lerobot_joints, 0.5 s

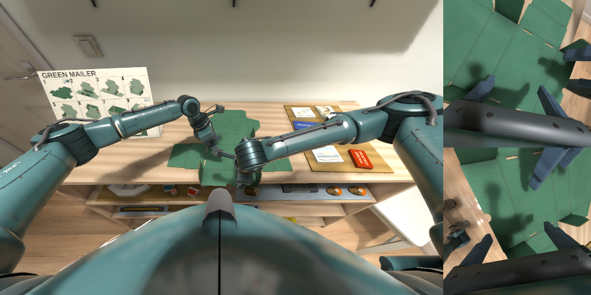R joints 85 27 -109 124 50 -82 22, 390 -73 61, 41 -3 -91, 90 -13 41, 108. L joints 70 24 -82 79 89 -66 -27, 508 11 56, -2 -44 -90, -98 -18 11, 90. Torso joints 439. Base. Head -1 49. Camera 107 -1 513, 65 -1 -76, -1 -100 0
{"right_j1.pos": 84.7, "right_j2.pos": 27.5, "right_j3.pos": -108.6, "right_j4.pos": 123.7, "right_j5.pos": 50.3, "right_j6.pos": -81.9, "right_j7.pos": 21.6, "right_grip.pos": 98, "left_j1.pos": 70.0, "left_j2.pos": 23.7, "left_j3.pos": -81.9, "left_j4.pos": 79.4, "left_j5.pos": 89.2, "left_j6.pos": -66.3, "left_j7.pos": -27.3, "left_grip.pos": 81, "t1.pos": 439.3, "forward.pos": 0.0, "left.pos": 0.0, "turn_left.pos": 0.0, "pan.pos": -0.5, "tilt.pos": 49.5}

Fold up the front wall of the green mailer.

{"right_j1.pos": 84.9, "right_j2.pos": 25.9, "right_j3.pos": -111.7, "right_j4.pos": 124.7, "right_j5.pos": 47.8, "right_j6.pos": -81.4, "right_j7.pos": 20.2, "right_grip.pos": 98, "left_j1.pos": 66.8, "left_j2.pos": 21.4, "left_j3.pos": -83.2, "left_j4.pos": 75.8, "left_j5.pos": 90.3, "left_j6.pos": -61.5, "left_j7.pos": -46.2, "left_grip.pos": 81, "t1.pos": 437.8, "forward.pos": 0.0, "left.pos": -0.2, "turn_left.pos": 0.0, "pan.pos": -0.5, "tilt.pos": 49.5}
